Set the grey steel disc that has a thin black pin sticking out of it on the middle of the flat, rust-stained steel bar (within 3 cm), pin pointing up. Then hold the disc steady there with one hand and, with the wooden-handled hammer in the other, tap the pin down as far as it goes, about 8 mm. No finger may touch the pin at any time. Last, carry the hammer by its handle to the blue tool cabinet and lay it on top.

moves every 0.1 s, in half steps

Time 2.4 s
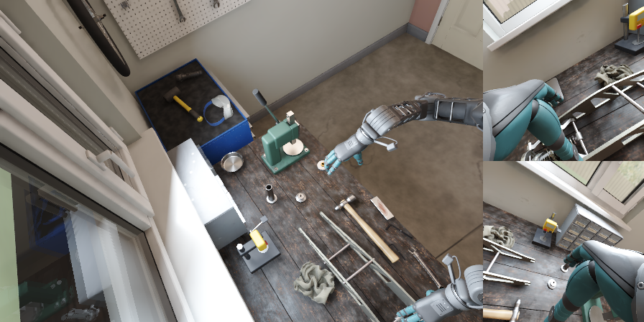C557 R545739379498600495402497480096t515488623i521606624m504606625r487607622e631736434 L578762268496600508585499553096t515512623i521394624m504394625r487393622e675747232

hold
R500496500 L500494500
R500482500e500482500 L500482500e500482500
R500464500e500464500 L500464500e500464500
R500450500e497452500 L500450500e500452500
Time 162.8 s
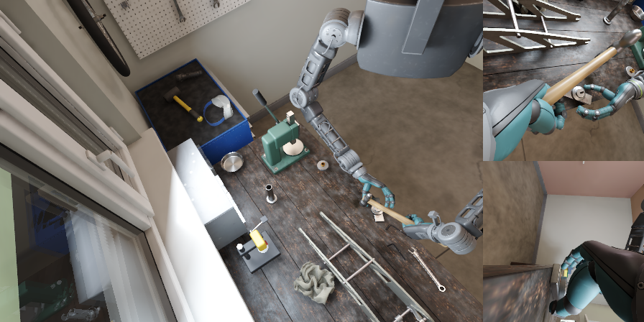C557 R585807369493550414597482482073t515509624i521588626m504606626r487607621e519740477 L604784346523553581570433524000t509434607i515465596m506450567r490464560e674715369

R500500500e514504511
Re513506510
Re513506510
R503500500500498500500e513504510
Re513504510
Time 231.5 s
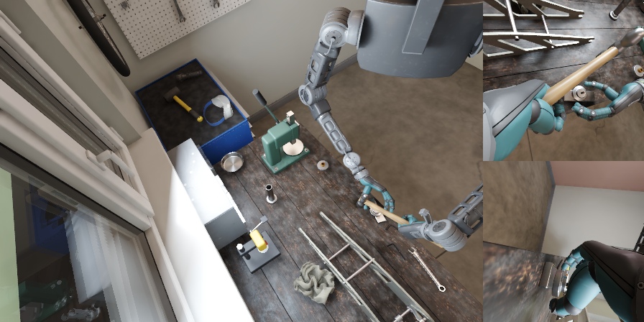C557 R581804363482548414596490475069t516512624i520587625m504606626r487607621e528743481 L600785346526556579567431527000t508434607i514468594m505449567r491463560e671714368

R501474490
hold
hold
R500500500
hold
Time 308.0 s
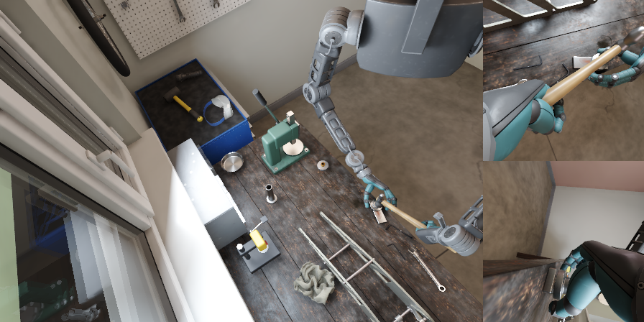C557 R585806365482549414596490475072t516509624i521585626m504606626r487607621e534744484 L620788341542556572568428516000t507434607i513470593m505449568r490463561e675712367

L446386486518512524500
L415494509503500503500r500498497
L393536517494494494500r501498495
L408526507493496496500
L452510503496498499500
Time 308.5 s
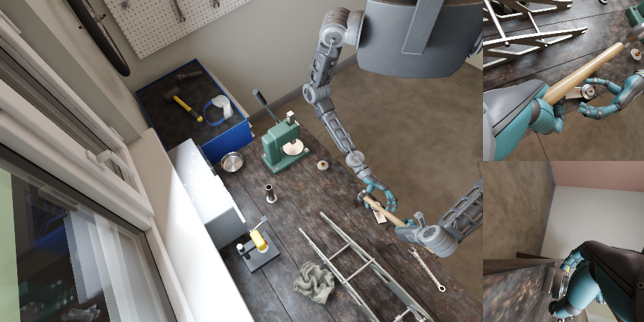C557 R584806365482548414596491475072t516509624i521585626m504606626r487607621e534744484 L599786342542556571568429516000t507434607i513470593m505449568r490462561e661711365

Lr500500496
Lr499499495
L499498499r499499493
R499492499 L497498500503500506500r499499493
R500480500 Lr500499493
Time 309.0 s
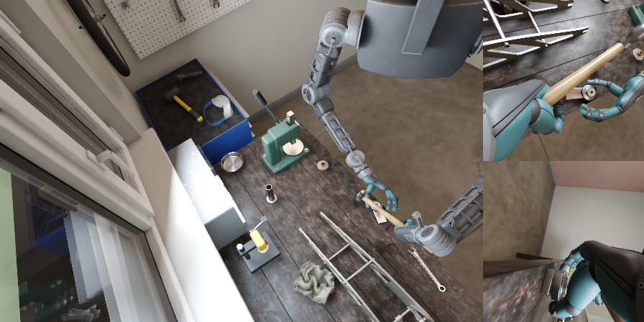C557 R585805365482549414596490475072t516509624i521585626m504606626r487607621e532744484 L599786342542556571568428517000t507434607i513470593m505449568r490463560e660711365

R497474508 L499498499501500507500
R497474520
R500482520 L500498500503500506500
L500498500
R500498500
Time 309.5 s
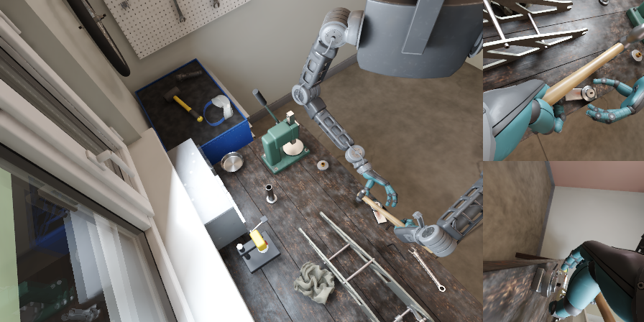C557 R584800368482549414596490475072t516509624i521585626m504606626r487607621e521741482 L599786342541557571569429516000t507434607i513470593m505449568r490464560e660711365

hold
hold
R499504496
R494514492
R496520490
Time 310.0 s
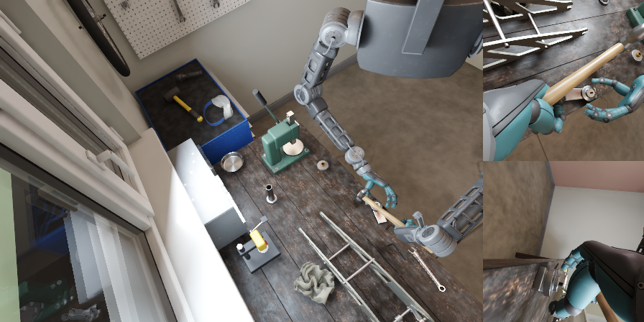C557 R584802367483549414596490475072t516509624i521585626m504606626r487607621e524742483 L599786342541557571569429516000t507434607i513470593m505449568r490464560e661711365

R496528496e579516531
R499524501e578512532
Re544506521
hold
hold
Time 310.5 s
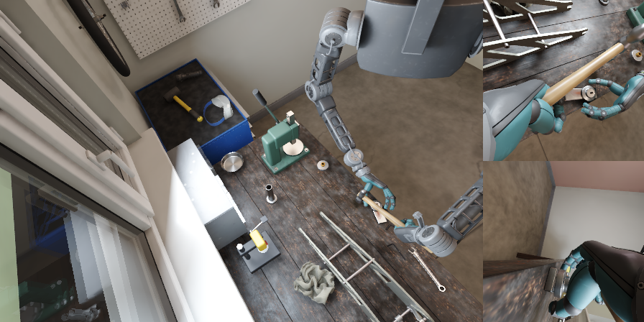C557 R583806367482549414596491475072t516509624i521585626m504606626r487607621e536744488 L599786342541557571569429516000t507434607i513470593m505449568r490464560e661711365

hold
hold
Rt501508501i500495500
Rt502514501
hold
Rt501508500
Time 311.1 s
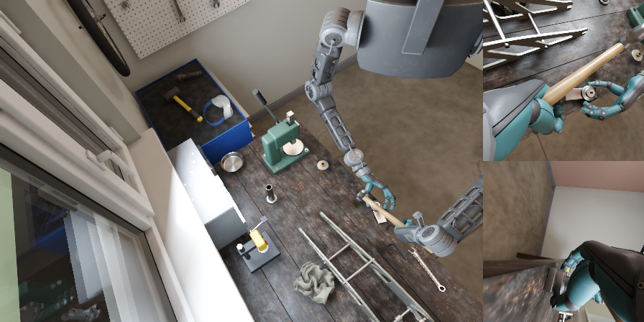C557 R583806367482549414596491475059t517519625i521581626m504606626r487607621e536744488 L599786342541557571569429516000t507434607i513470593m505449568r490464560e661711365

Rt501506500
Rt501507499
Rt501507499
Ri501498499
Ri501497499
